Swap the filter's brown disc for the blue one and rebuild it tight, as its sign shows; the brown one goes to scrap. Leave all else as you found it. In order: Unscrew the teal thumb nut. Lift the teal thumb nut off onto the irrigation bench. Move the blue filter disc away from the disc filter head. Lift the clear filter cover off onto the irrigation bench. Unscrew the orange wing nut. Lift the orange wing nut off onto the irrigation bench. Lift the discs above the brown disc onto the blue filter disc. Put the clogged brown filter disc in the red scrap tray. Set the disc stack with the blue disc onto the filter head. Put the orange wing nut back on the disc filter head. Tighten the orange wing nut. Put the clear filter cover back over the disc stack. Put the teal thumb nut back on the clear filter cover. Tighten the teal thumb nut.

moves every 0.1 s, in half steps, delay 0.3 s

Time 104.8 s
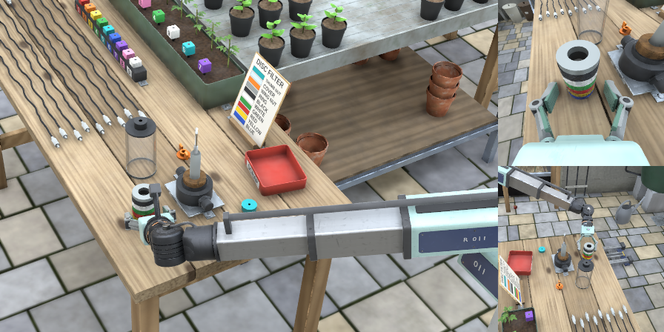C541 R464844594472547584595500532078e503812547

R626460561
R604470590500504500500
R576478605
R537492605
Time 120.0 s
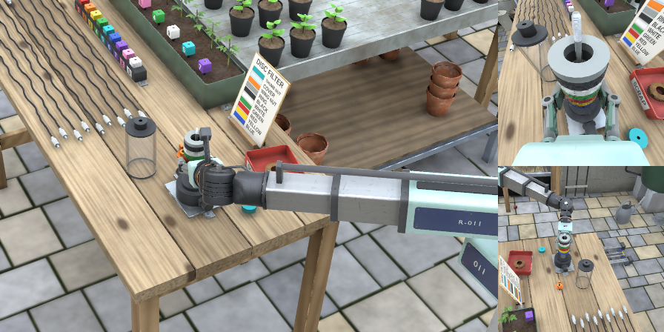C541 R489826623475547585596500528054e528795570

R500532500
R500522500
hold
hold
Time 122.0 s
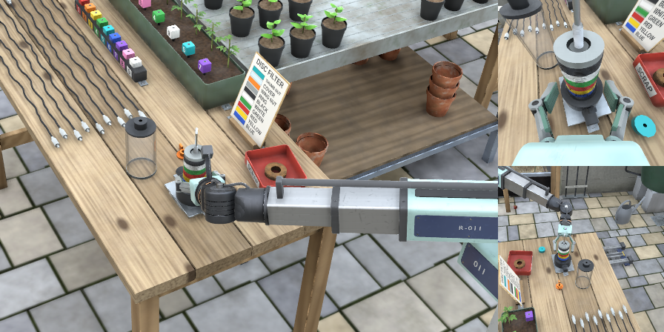C541 R491833616476549584596500528078e529803566

R485394553447504485486
R475404590441506483500
R470424615440508485489
R466454635441508486500
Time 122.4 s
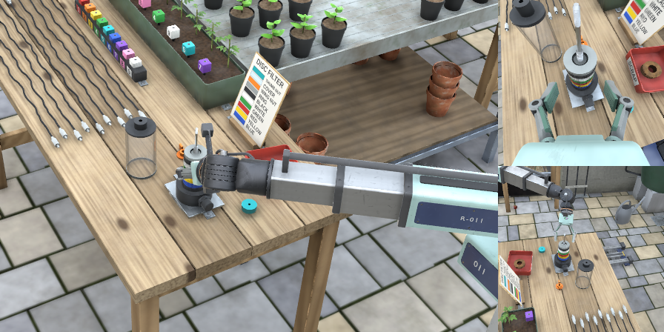C541 R492820613481568571596500526075e529784567

R466486642444508487493
R467522643446508490500
R469554635448508491497
R474586617451510491500
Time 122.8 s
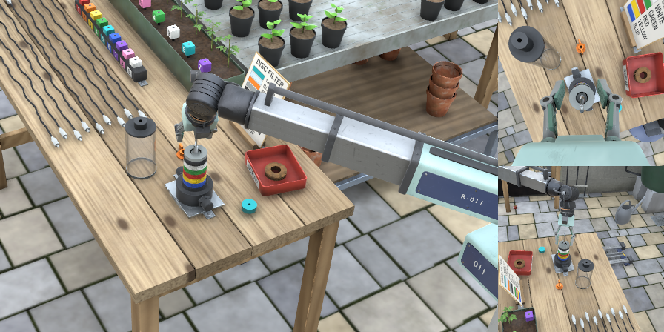C541 R488808628489587548597500523057e518761594

R480610597457508492500
R486618566465508494500
R493612540473506496500
R498590518482504498500
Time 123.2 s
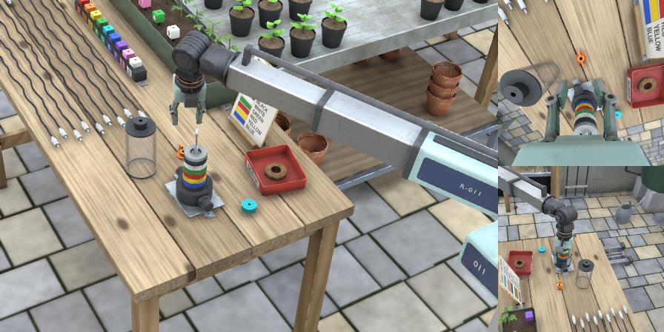C541 R482815651496598520598500518046e507761629

R500568507
R499538503
R500518500
R500504500500500500500
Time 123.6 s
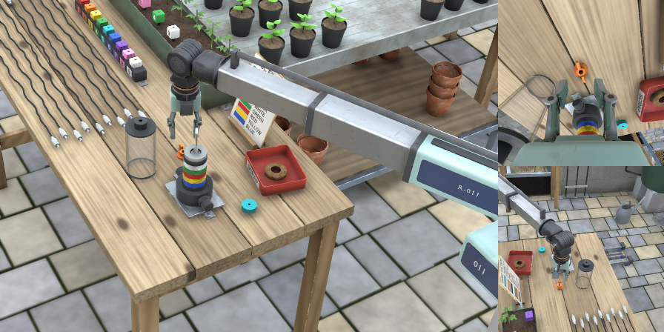C541 R481833660500600502599500514046e502776646

hold
R500500500
hold
R500512500
R500534500
R500552500
R500558500
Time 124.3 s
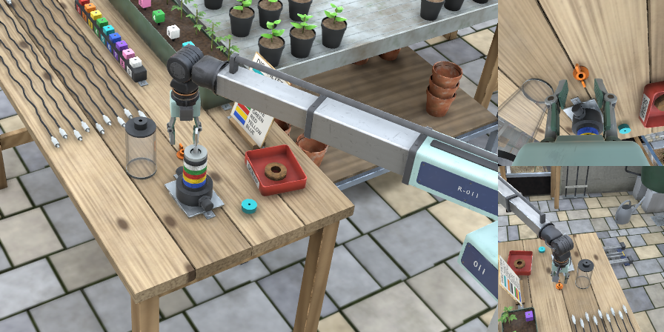C541 R481838660500600500599500514046e502781647

R500546500
R500526500
hold
hold
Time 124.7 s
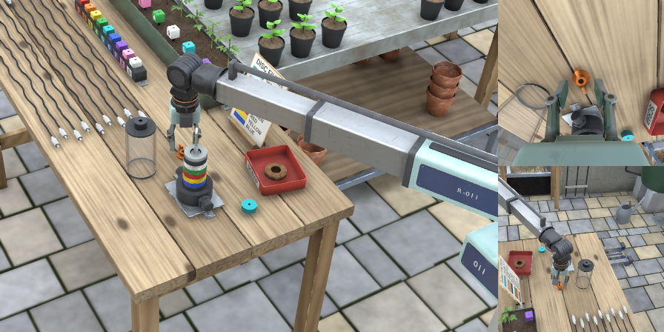C541 R481845660500600500599500514046e502787647

R500502500500500500460
R500500500500500500460
R500500500500500500460
R500500500500500500467
